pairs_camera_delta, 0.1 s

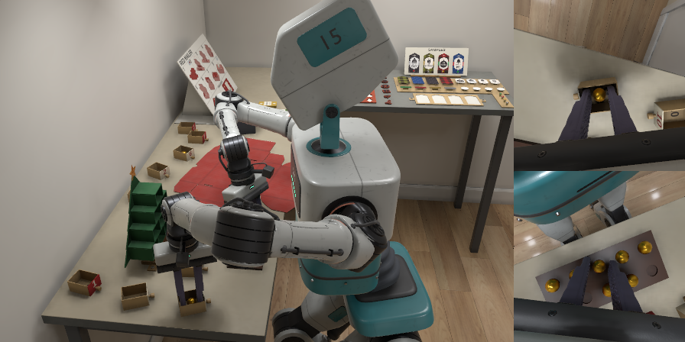R 3 178 1331, 23 91 34, -62 41 -67, 31. L -152 300 1136, 3 86 51, -96 16 -22, 28. Base. Camera 1649, -3 -86 -50

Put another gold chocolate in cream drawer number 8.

R: position x=+0 y=+0 z=+0 grip=-4 | L: position x=+0 y=+0 z=+0 | base forward=+0 left=+0 turn_left=+0.0
